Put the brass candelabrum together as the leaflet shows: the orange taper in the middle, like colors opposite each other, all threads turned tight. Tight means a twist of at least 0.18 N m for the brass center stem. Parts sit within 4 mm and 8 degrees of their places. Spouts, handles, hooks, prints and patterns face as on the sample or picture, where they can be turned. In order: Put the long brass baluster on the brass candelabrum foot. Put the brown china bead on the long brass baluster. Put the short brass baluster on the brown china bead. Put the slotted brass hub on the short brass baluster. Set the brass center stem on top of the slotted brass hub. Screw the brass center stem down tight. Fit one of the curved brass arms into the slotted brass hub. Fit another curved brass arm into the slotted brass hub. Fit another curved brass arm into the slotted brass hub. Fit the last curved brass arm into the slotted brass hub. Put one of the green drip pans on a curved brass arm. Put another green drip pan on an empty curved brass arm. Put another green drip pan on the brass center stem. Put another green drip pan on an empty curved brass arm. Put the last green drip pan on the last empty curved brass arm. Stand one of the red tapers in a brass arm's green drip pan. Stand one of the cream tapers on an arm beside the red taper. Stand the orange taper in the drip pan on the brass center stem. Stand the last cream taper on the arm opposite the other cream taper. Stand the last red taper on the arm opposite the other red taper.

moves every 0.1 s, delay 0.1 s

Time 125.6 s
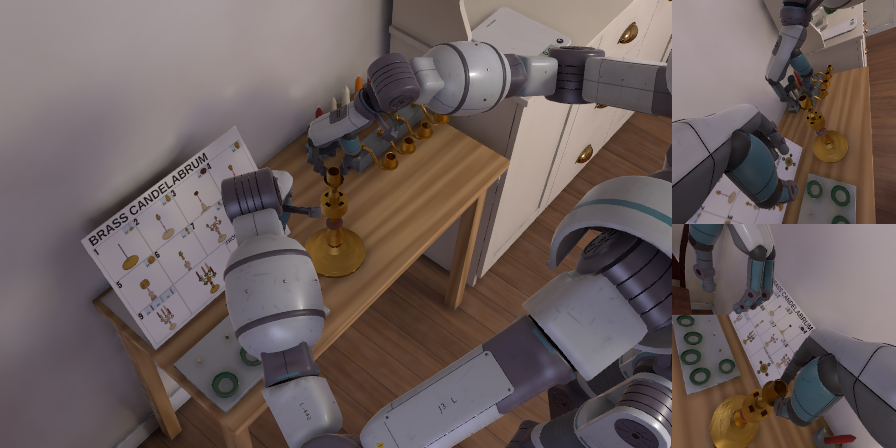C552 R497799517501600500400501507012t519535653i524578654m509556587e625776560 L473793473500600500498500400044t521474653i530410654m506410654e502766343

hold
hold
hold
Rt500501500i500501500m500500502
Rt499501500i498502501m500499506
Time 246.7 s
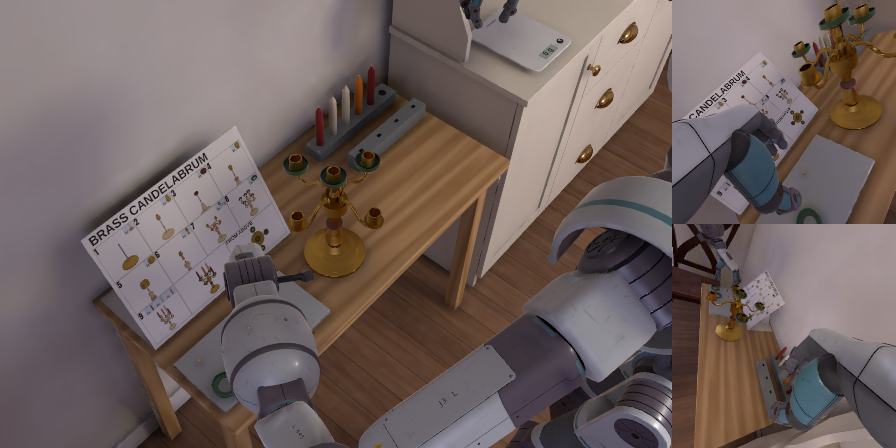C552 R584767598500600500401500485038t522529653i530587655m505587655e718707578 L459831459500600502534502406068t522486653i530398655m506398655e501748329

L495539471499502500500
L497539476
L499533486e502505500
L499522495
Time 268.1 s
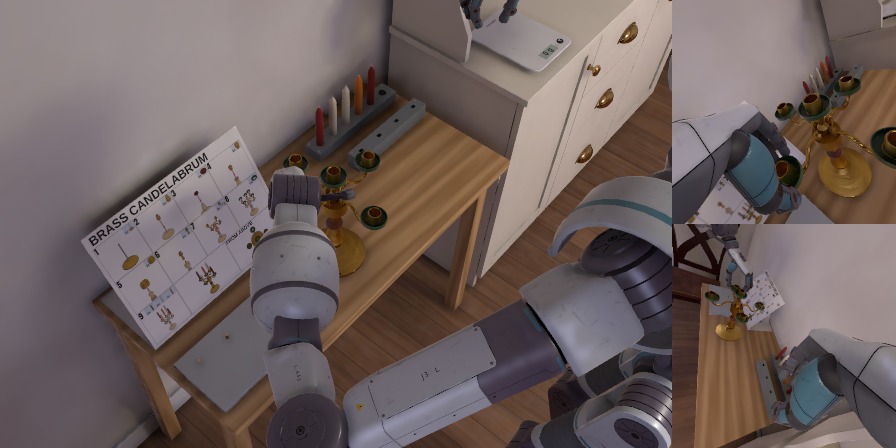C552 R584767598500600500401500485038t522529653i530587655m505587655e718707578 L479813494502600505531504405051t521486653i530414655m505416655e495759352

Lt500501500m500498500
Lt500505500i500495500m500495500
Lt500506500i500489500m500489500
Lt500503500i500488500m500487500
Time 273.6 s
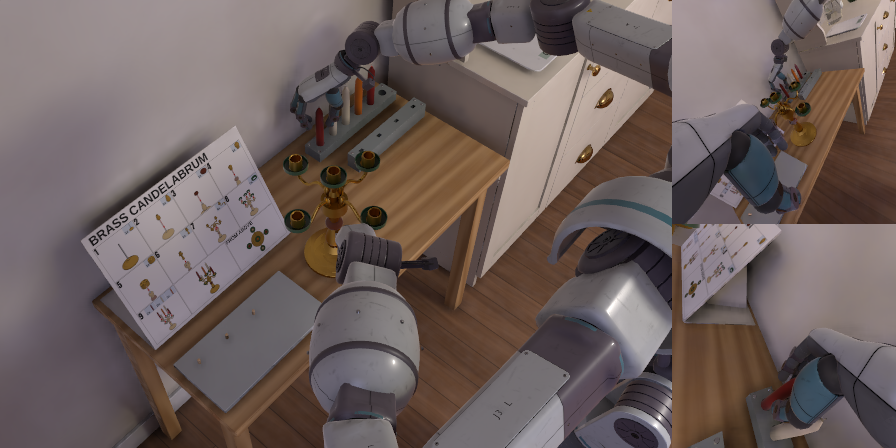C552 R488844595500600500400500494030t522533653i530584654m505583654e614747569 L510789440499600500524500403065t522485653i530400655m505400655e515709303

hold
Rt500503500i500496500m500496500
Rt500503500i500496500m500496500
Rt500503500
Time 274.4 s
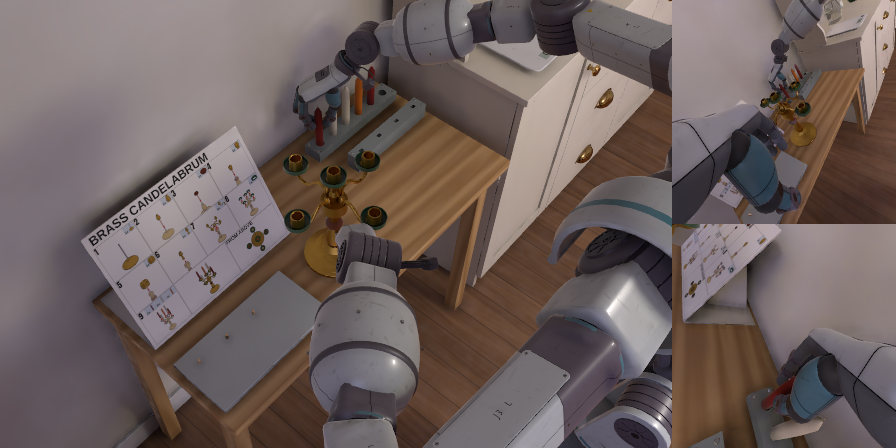C552 R488844595500600500400500494014t521540653i530575654m505574654e614747569 L510789440499600500524500403065t522485653i530400655m505400655e515709303

Rm500496501
Rm500496501
Rm500495500
Rt500501500m500497500
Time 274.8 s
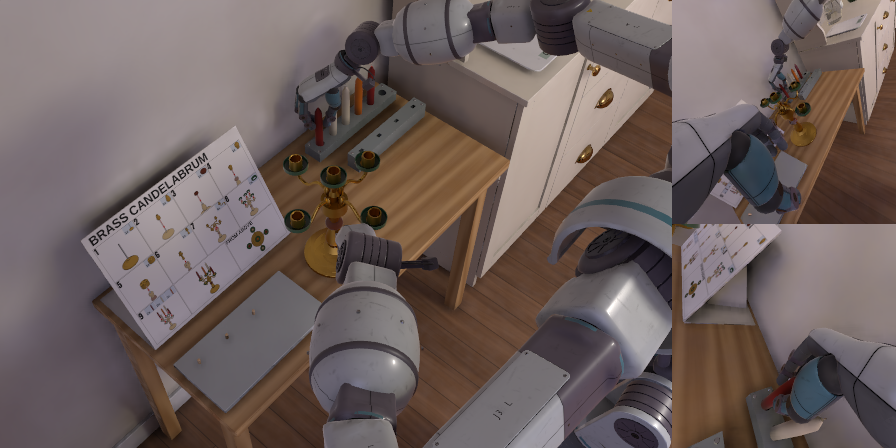C552 R488844595500600500400500494013t521539653i530576654m505570655e614747569 L510789440499600500524500403065t522485653i530400655m505400655e515709303

Rt500506499i500497499m500499499
Rt500509498i500496499m501499499
hold
Ri500496499m501497498
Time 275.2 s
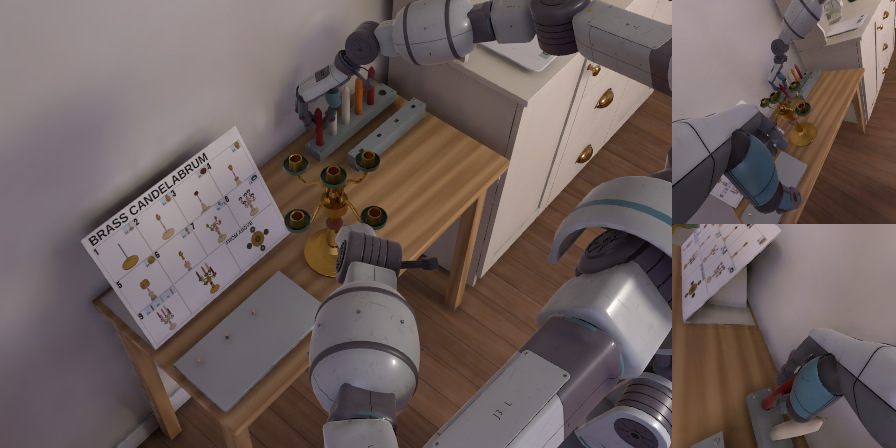C552 R488844595500600500400500494010t522541653i530575654m505569655e614747569 L510789440499600500524500403065t522485653i530400655m505400655e515709303

Rt500508498i500495499m500496498
Rt500509498i500494499m500495498
Ri500494498
Rt500510497
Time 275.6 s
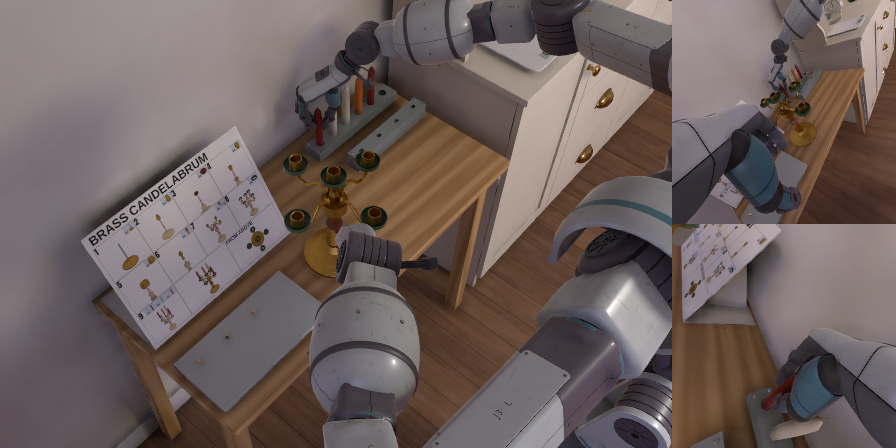C552 R488844595500600500400500494009t522542653i530574654m506569654e614747569 L510789440499600500524500403065t522485653i530400655m505400655e515709303

R500499500
R500493500
R500486500
R500481501
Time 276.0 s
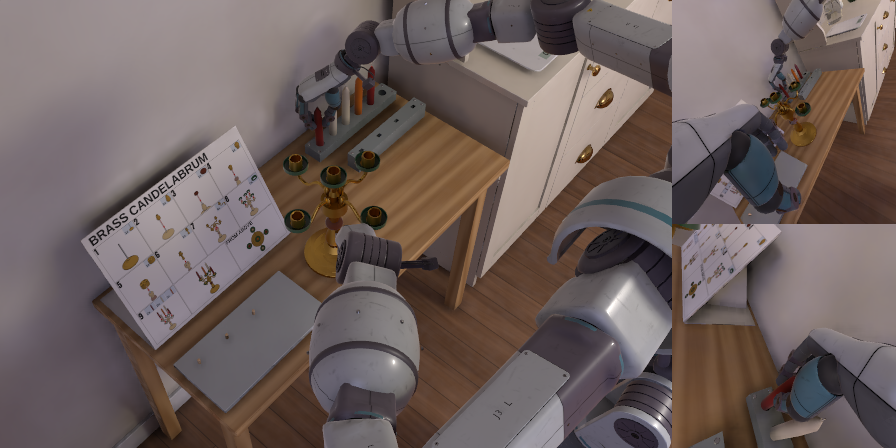C552 R488843595500600500400500494008t522542653i530574654m506568655e614746570 L510789440499600500524500403065t522485653i530400655m505400655e515709303

R500480500e504486507
R500479500e504484508
R500475498e505482508
R499463495e507476509
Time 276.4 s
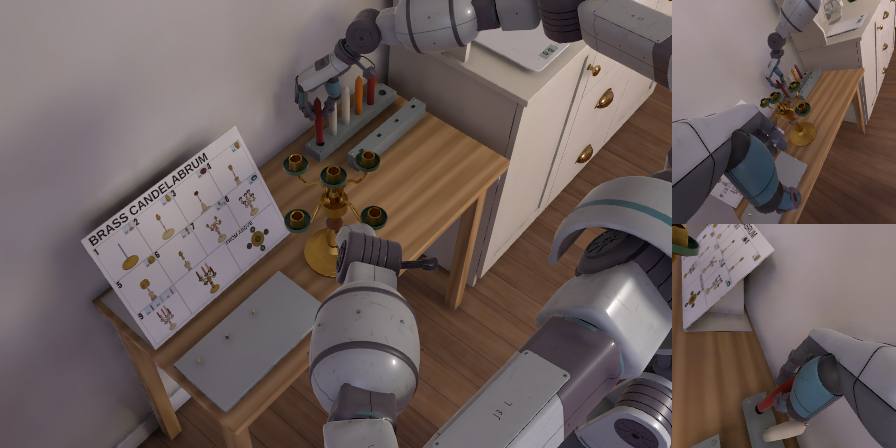C552 R488834595500600500400500494008t522543653i530574654m506568655e616740573 L510789440499600500524500403065t522485653i530400655m505400655e515709303

R499453490e508469510
R499451483500499499500t501511497i499493498m500495498e508466510
R499452477t501510497e506466508
R498455473t501512497i499492498e505466506
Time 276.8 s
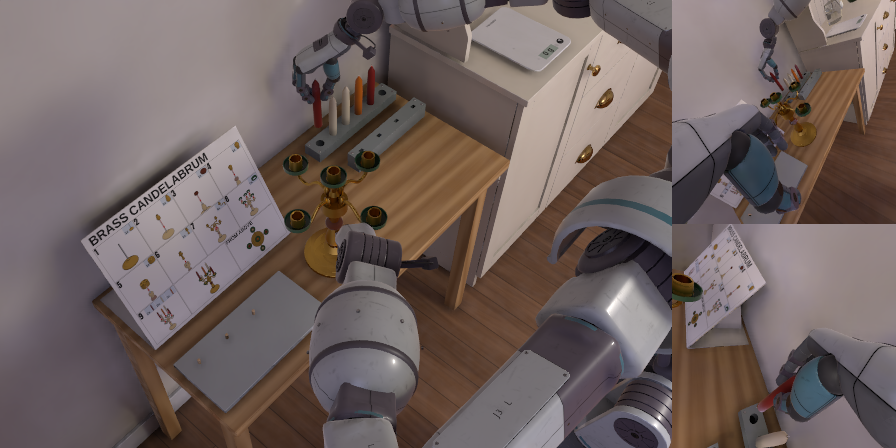C552 R487815591500600501400500494008t522543653i530574654m506568655e619727577 L510789440499600500524500403065t522485653i530400655m505400655e515709303

R496455468t501513496i500491497
R497462463499500499500t501514496m501495498
R497463461
R496465458500500499500e495470498
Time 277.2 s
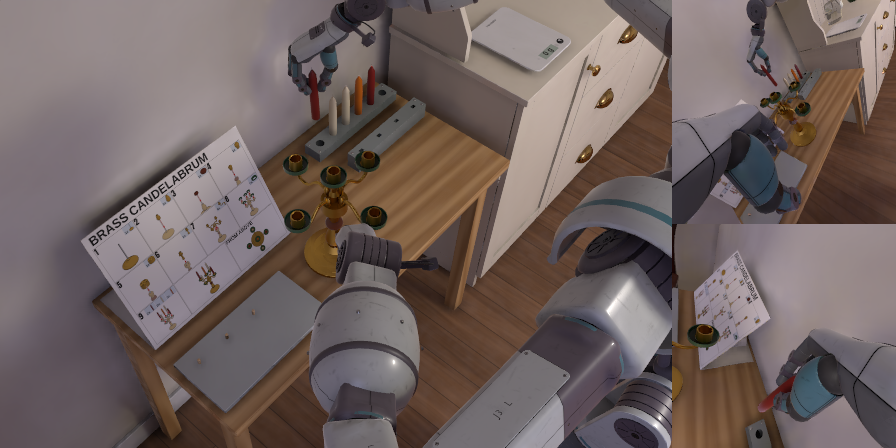C552 R486797577501600501400501494008t522543653i530574654m505567654e621713579 L510790440500600500524500403065t522485653i530400655m505400655e515709303

R496470455e492471495
R495474453e490475494
R495476452500500499500
R496481450
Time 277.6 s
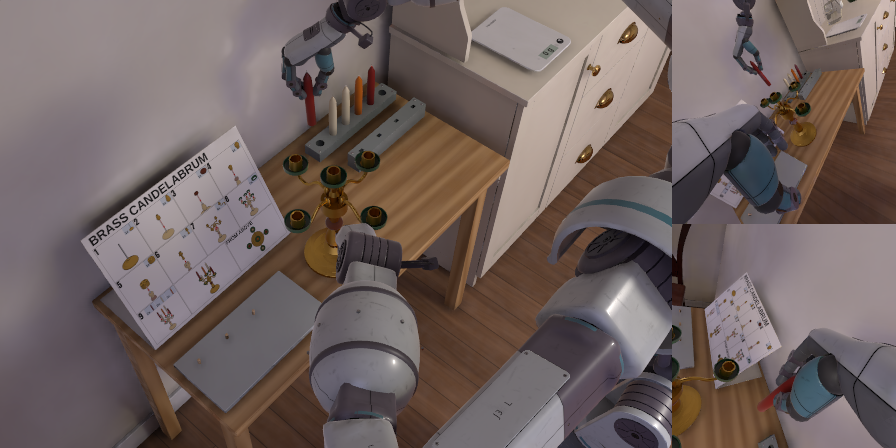C552 R484783557501600501400501494008t522543653i530574654m506568655e619701577 L510789440499600500524500403065t522485653i530400655m505400655e515709303

R495482449e485481490
R495485448e482482488
R495488447e481485486
R495491446500500499500e479488485
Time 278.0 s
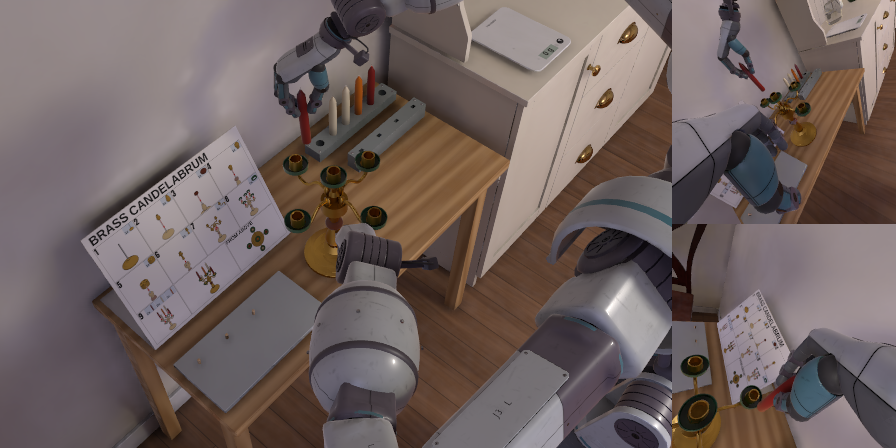C552 R482775535502600501400502494008t522543653i530574654m506568655e612693573 L510789440499600500524500403065t522485653i530400655m505400655e515709303

R495492447e478488484
R496499447e476492483
R495499447e476493481
R496504451t500512497i499492498m500496498e475498481
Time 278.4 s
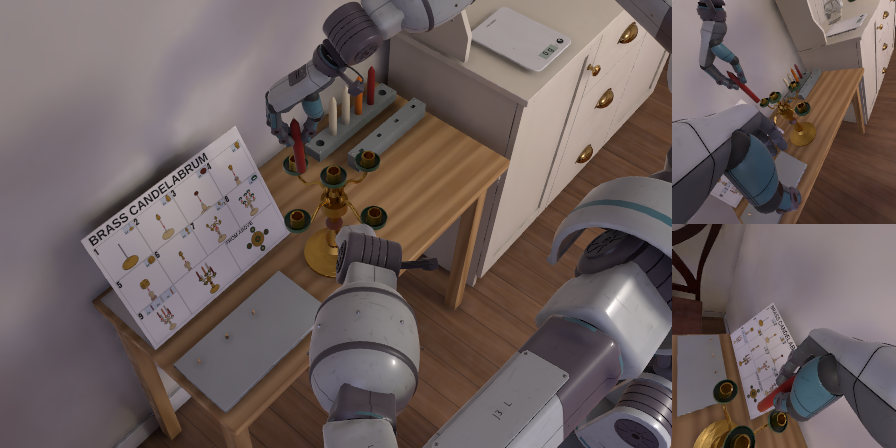C552 R480773511503600501400503494008t522543653i530574654m506568655e602688566 L510790440499600500524500403065t522485653i530400655m505400655e515709303

R497512457500499499500t500510497i499493498e477503483
R498518473t500509497i499494498m500497498
R498516490
R500511499t500511496i500492497m501496498
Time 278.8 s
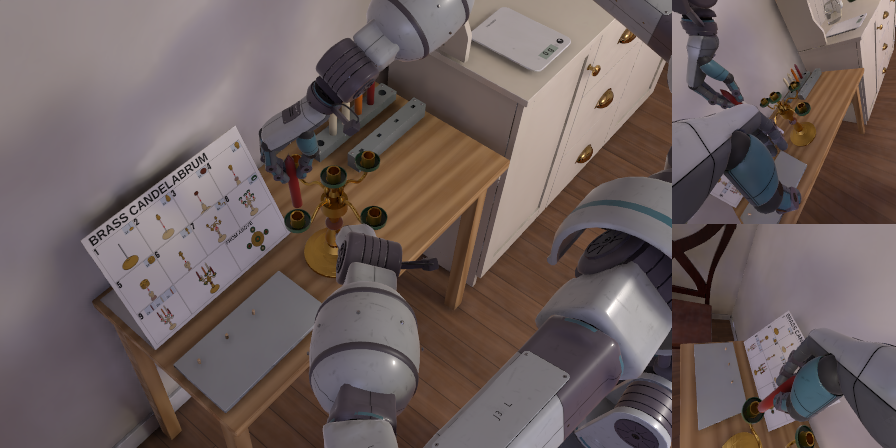C552 R478777493504600502400504493008t522542653i530574654m506568654e593688559 L510789439499600500524500403065t522485653i530400655m505400655e515709303

R501504501t500510497i500493498m501497499
hold
Ri499494498
hold
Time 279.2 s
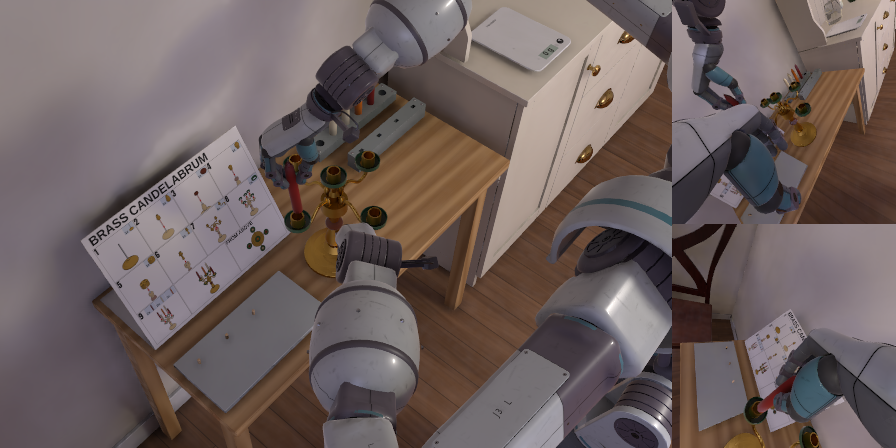C552 R478780493503600501400503493008t522542653i530574654m506568655e592690559 L510789440499600500523500403065t522485653i530400655m505400655e515709303

hold
R500501500500500501500
R501503500500500502500
R502505500500500502500
